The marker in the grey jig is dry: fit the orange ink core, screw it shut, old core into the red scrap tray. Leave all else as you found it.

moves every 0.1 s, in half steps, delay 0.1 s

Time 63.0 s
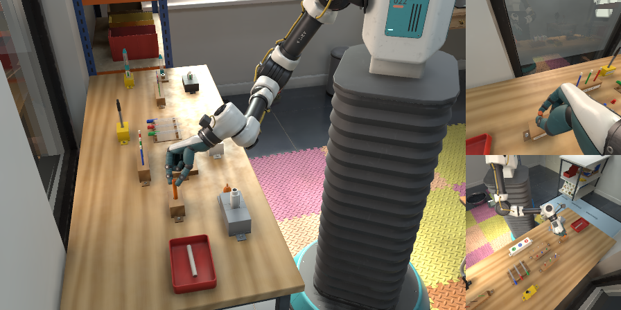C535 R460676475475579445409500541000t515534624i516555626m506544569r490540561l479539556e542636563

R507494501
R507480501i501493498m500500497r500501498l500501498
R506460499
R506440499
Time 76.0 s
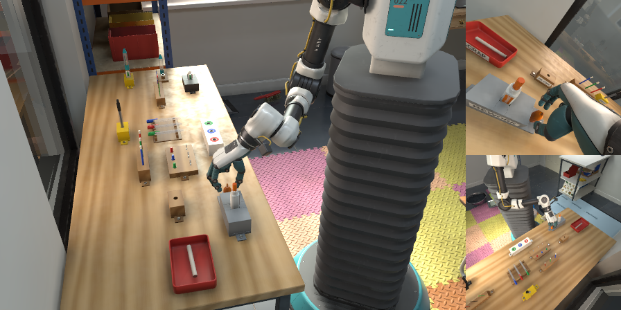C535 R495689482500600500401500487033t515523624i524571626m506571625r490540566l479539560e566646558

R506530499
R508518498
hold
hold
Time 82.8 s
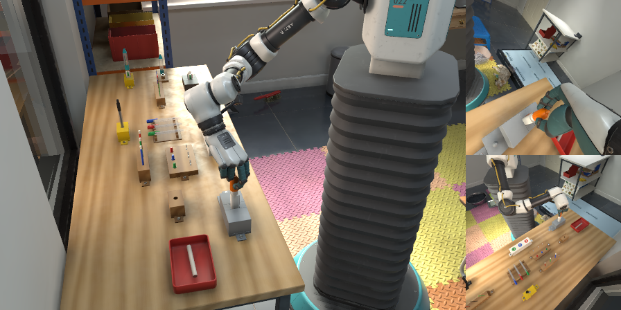C535 R500668463501600500564499423014t514532624i523559625m505561625r490543556l478542551e521622554

R510502497
R510500497t502515495
R510498497
R510496497
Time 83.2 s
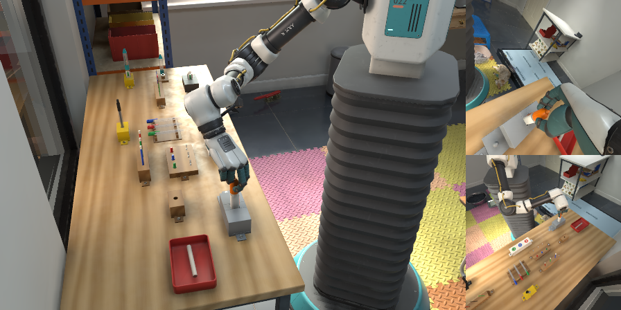C535 R500670463501600500564499423014t514532624i523559625m505561625r490543556l478542551e522624554

hold
hold
R507498501499536503500t503517495i499491497
R505504502501574502500t503518494m500492497
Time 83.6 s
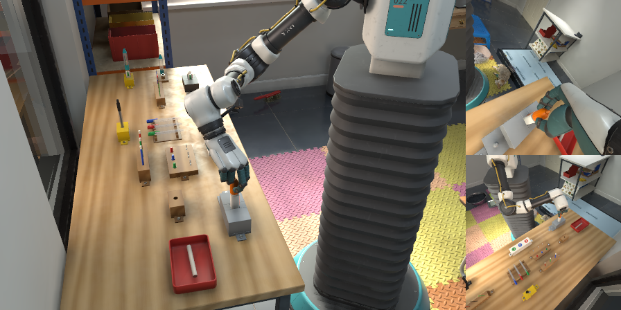C535 R500670462501600500558499419013t514532624i523559625m505561625r490543556l478542551e522623555

R508504503501594502500
R510504502501594502500
R509506500501596502500
R508506498501598502500
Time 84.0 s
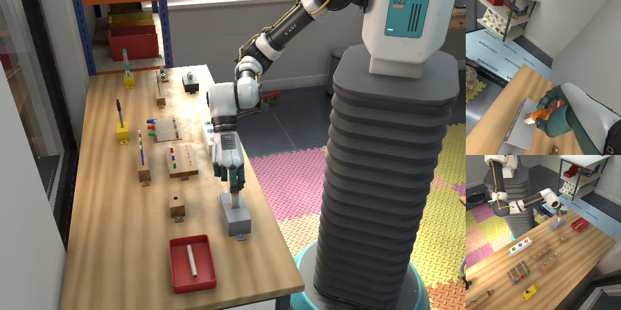C535 R500670463500600499497499400013t515532624i524559625m506561625r490543556l478542551e530628564

R511506494501602502500
R512506493501604502500
R512506493501604502500
R511504494501606502500i497490496
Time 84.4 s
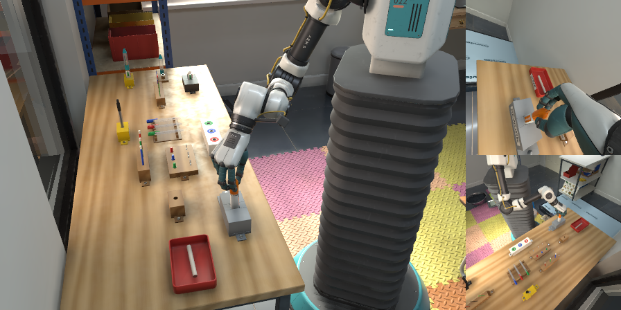C535 R500670462500600499432499427013t515532624i524559625m505561625r490543556l478542551e556645552

R511504494501606502500
R508504494501606502500
R509504495503606501500
R507504496503606501500
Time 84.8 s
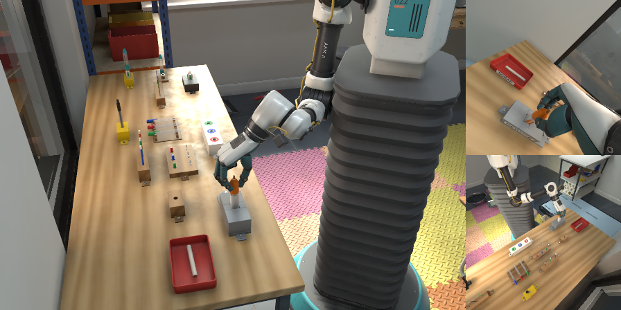C535 R500670462500600500400500492013t515532624i523560625m505561625r490543556l478542551e573649530

R505504497501608502500t501510497i499494498m500496498
R505502497501608502500t500501500i500499500m500499500
R506502499501588502500t500498500i500502500m500502500
R507502501503548501500t500496500i500504500m500504500
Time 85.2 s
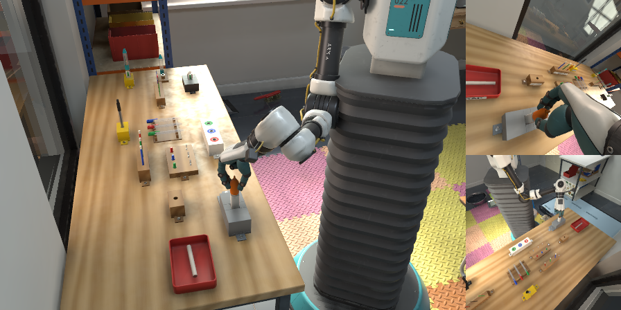C535 R500670462500600500419500559016t515530624i523560625m505562625r490543556l478542551e571645513

R508502503500494500500t501492500i500509500m500509500r500499502l500499501
R508502503500436500500t501492500i500511500m501510500r500497503l500499502
R509502500500398500500t500495500i500507500m501506500r500498506l501498505
R510502497501382502500t500499500r500499504l501499503
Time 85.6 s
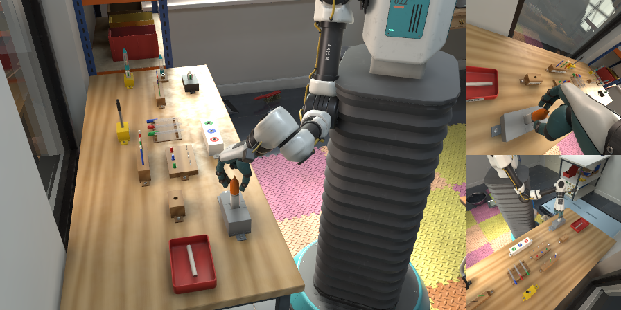C535 R500670463500600500405500532034t515522624i523571625m506571625r490540559l478541553e573647520

R509502495499380503500r500500503l501498505
R510504493498380501500r500500502l501499504
R510504493498380501500r500500502
R511504494498380501500r500500502
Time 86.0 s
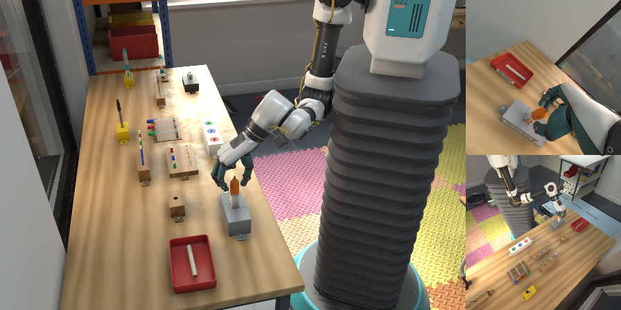C535 R500670463500600500411500453033t515523624i523571625m506571625r490540563l479539558e567649541

R512504496500382500500r500500502l500500501
R511502499499388498500r500500502l500500501
R511502499499390498500r500500502
R511502499499396498500
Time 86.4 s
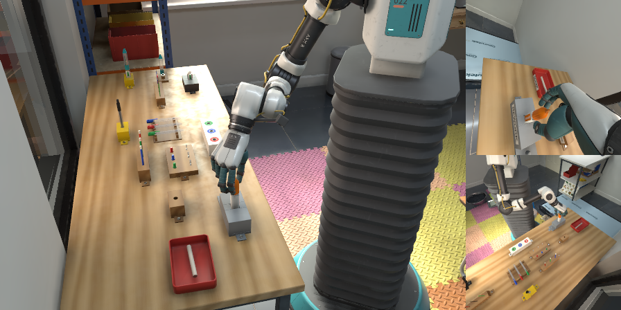C535 R500671463500600500470500405033t515523624i523571625m506571625r490540565l479539559e540636562

R509502500502402499500
R504502500502406499500
R504500500502406499500
R508494498500402500500
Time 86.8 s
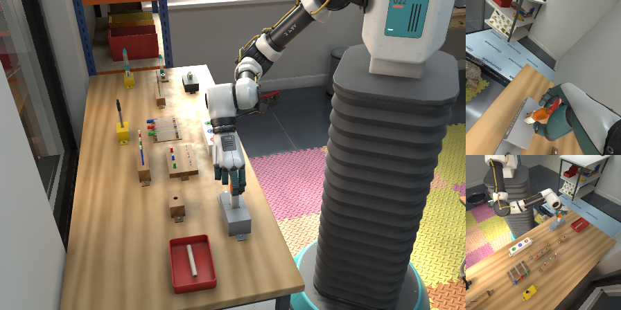C535 R501671462500600500535501406033t515523624i523571625m506571625r490540566l479539559e524624561

R510488497498394501500
R512482493495386503500t500504500i501496500m500496500
R513478491495382503500
R515476490496388505500t500504500m500496500
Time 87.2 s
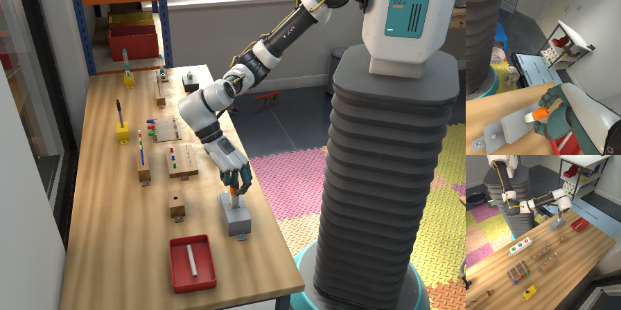C535 R500671463500600500588500453028t515525624i524568625m506568625r490540566l479539559e524627541

R517474489496426505500t500504500i500496500m500496500
R515474490494466506500m500496500
Rt500503500i500496500m500496500
R509476491t500498500i500496500m500496500
